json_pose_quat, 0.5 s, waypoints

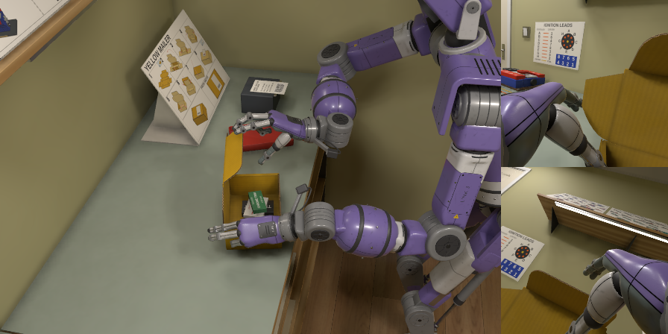R 550 100 1058, 84 23 -49, 50 3 87, 96, tips 15 -9 124, 23 101 125, 7 103 126, -10 40 65. L 585 256 917, 61 -48 -63, -77 -56 -32, 96, tips 20 12 122, 24 -104 125, 6 -106 126, -10 -40 66. Base. Camera 419 1296 1921, 9 -79 -61, -100 -8 -4
{"right": {"position": [0.550, 0.100, 1.058], "rotation": [0.285, 0.559, 0.658, 0.417], "gripper": 0.096, "thumb": [0.015, -0.009, 0.124], "index": [0.023, 0.101, 0.125], "middle": [0.007, 0.103, 0.126], "ring": [-0.010, 0.040, 0.065]}, "left": {"position": [0.585, 0.256, 0.917], "rotation": [0.050, 0.772, -0.469, 0.426], "gripper": 0.096, "thumb": [0.020, 0.012, 0.122], "index": [0.024, -0.104, 0.125], "middle": [0.006, -0.106, 0.126], "ring": [-0.010, -0.040, 0.066]}, "base": [0.000, 0.000, 0.000]}

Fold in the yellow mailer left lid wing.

{"right": {"position": [0.533, 0.033, 1.043], "rotation": [0.131, 0.652, 0.626, 0.407], "thumb": [0.015, -0.012, 0.123], "index": [0.023, 0.106, 0.125], "middle": [0.007, 0.106, 0.126], "ring": [-0.010, 0.040, 0.066]}, "left": {"position": [0.584, 0.257, 0.912], "rotation": [0.045, 0.771, -0.474, 0.424], "thumb": [0.010, 0.016, 0.120], "index": [0.024, -0.106, 0.124]}}
